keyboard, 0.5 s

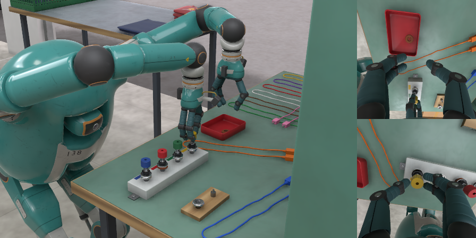R 41 609 1203, 0 100 0, -42 0 -91, 27, tips 0 -22 145, 12 21 146, -12 22 146. L 160 578 1346, 0 100 0, 76 0 -65, 40, tips 0 29 145, 12 -28 146, -12 -28 146. Base. Camera 704, 0 42 91, 100 0 0

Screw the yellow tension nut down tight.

R> a3 q57 z2 thumb 0 -1 1 middle 0 1 1
